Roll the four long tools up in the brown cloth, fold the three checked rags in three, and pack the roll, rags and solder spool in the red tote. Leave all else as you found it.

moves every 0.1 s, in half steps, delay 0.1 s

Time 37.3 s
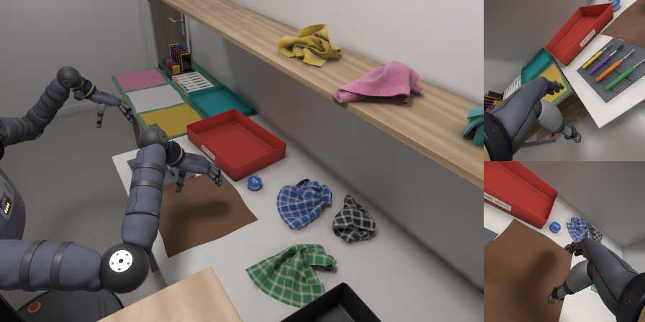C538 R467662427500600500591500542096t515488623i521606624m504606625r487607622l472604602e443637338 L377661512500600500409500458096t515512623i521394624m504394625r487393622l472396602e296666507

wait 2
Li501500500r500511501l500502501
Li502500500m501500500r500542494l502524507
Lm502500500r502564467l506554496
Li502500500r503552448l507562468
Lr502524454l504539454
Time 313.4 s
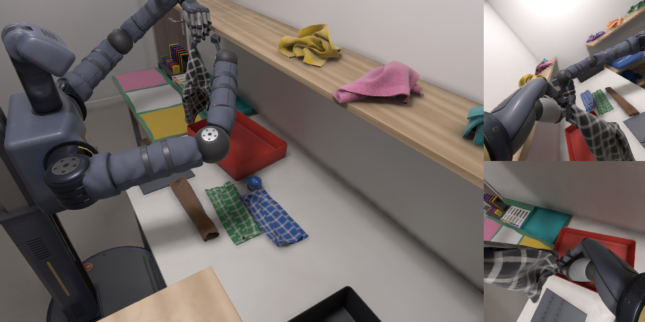C538 R471629517432568528566539564000t516544625i523555627m505546625r488547622l472549609e481615412 L460585528516590459453543577000t514462625i522451625m508450626r488453621l473451609e382599559

hold
hold
hold
hold
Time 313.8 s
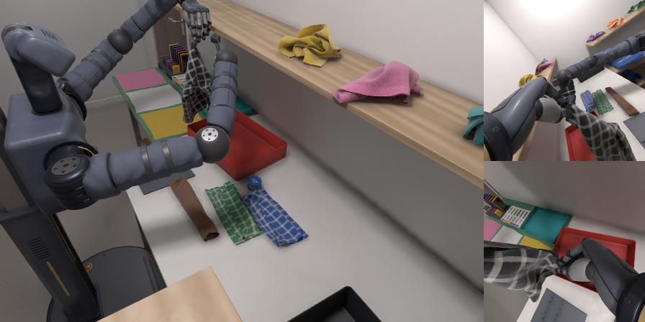C538 R471629517432568528566539564000t516544625i523555627m505546625r488547622l472549609e481615412 L460585528516590459453543577000t514462625i522451625m508450626r488453621l473451609e382599559

hold
hold
hold
hold
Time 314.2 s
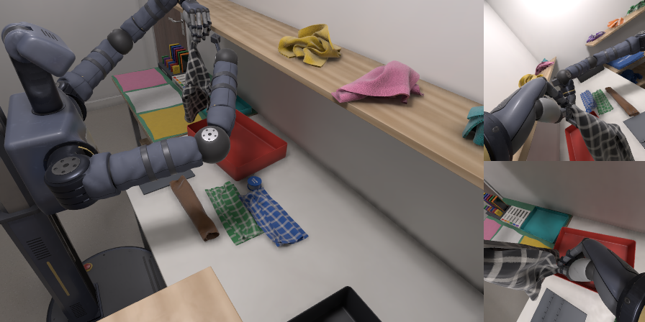C538 R470629517432568528566539564000t516544625i523555627m505546625r488547622l472549609e481615412 L460585528516590459453543577000t514462625i522451625m508450626r488453621l473451609e382599559

hold
hold
hold
hold
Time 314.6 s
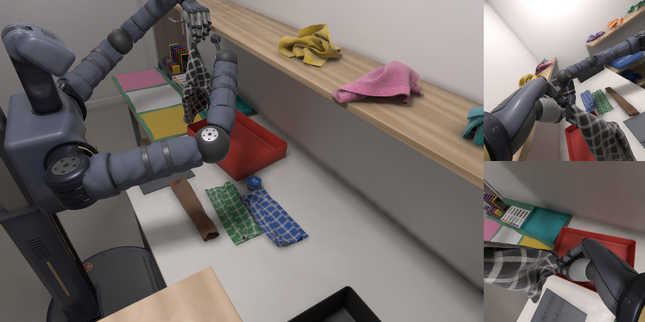C538 R470629517432568528566539564000t516544625i523555627m505546625r488547622l472549609e481615412 L460585528516590459453543577000t514462625i522451625m508450626r488453621l473451609e382599559

hold
hold
hold
hold
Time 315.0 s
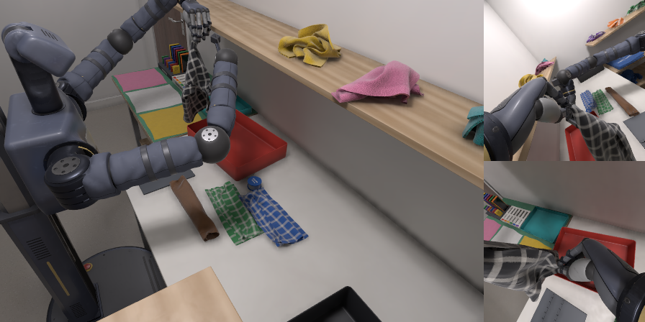C538 R471629517432568528566539564000t516544625i523555627m505546625r488547622l472549609e481615412 L460585528516590459453543577000t514462625i522451625m508450626r488453621l473451609e382599559

hold
hold
hold
hold
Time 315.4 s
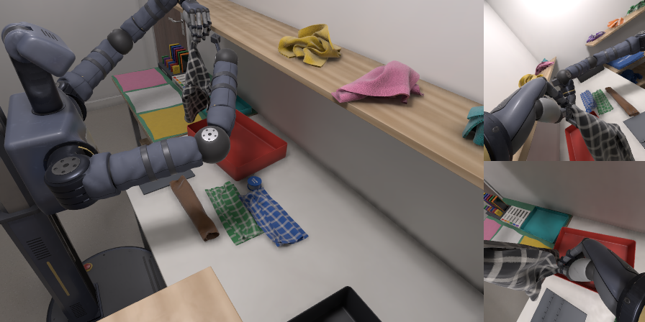C538 R471629517432568528566539564000t516544625i523555627m505546625r488547622l472549609e481615412 L460585528516590459453543577000t514462625i522451625m508450626r488453621l473451609e382599559

hold
hold
hold
hold
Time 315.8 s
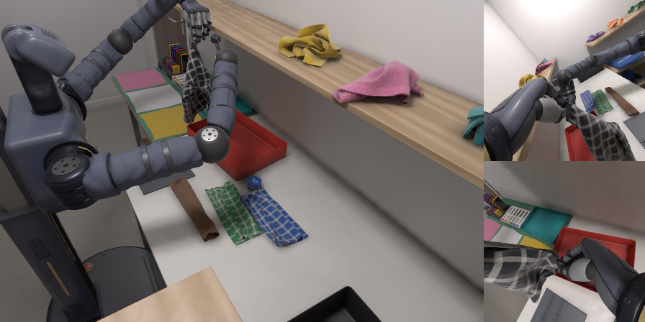C538 R471629517432568528566539564000t516544625i523555627m505546625r488547622l472549609e481615412 L460585528516590459453543577000t514462625i522451625m508450626r488453621l473451609e382599559

hold
R503494495499500496500 L500498500500496498500
R506488491500502492500 L500500502500490498500
R509484484500502488500 L499500504500484498500
R513480481499502484500 L499502504499482496500
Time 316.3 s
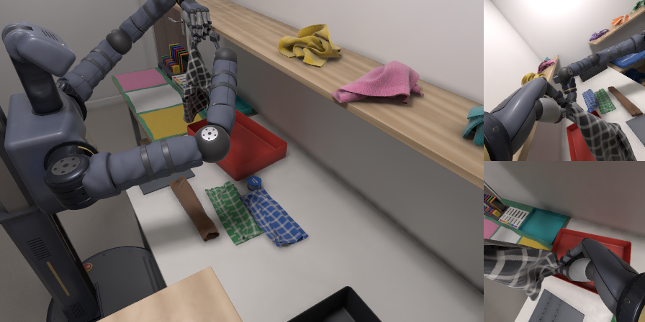C538 R472628516435571528568537564000t516544625i523555627m505546625r488547622l472549609e481613411 L460585529519590460450544574000t514462625i522451625m508450626r488453621l473451609e380600560

R516476479500504480500 L501502504497478494500
R516474477500504478500 L501504504497474496500
R516474477500502478500e499468474 L501506504499474496500e456504514
R516474477500502478500 L501506504499474494500
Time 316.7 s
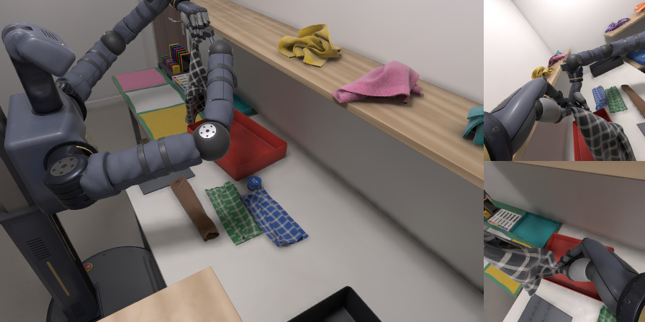C538 R476623511448580530574526562000t516544625i523555627m505545625r488547622l472549609e481609406 L461586530528588463439547564000t514462625i522451625m508450626r488453621l473451609e373602563

R514476477500504478500 L501506504497474494500
R516480479500504480500 L501508504497474494500
R517482481500504480500 L503508504497474494500
R515482481502504477500 L503508504499474496500
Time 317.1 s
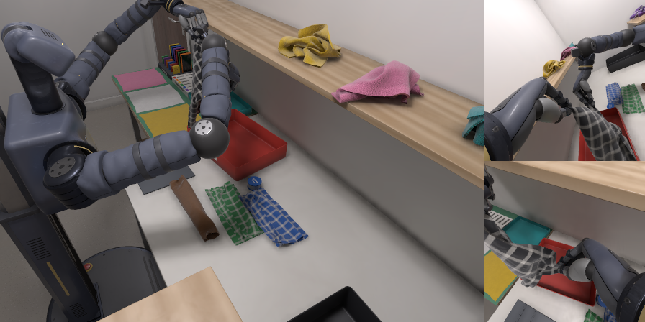C538 R480618507462587531579513560000t516544625i523555627m505545625r488547622l472549609e481603401 L462587531539586468429550550000t514462625i522451625m508450626r488453621l473451609e364603566

R513484483502502477500 L500510502499474496500
R513486483500502478500 L500510502497474494500
R514488485500504478500 L502512502497474494500
R512492488500504478500 L502512502499474496500
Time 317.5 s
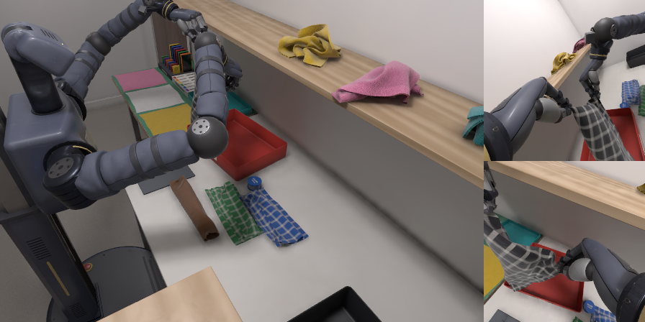C538 R484615503479592532581498558000t516544625i523555627m505545624r488547622l472549609e480599397 L462590532548584475423554534000t514462625i522451625m508450626r488453621l473451609e357605567

R512494488500500478500 L504510501499474496500e473490499
R512494486502498477500 L504510499501474496500e479488498
R512496486502498479500 L504512497504474497500e481488497
R512496488502498479500 L504514497504474497500
